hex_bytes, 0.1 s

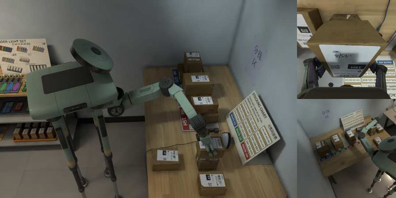R 364 1256 914, 45 89 2, -4 0 100, 99. Base. Camera 1438, 0 69 73, 100 1 0

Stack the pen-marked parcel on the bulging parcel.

7C78EC7B9800800800374800800800
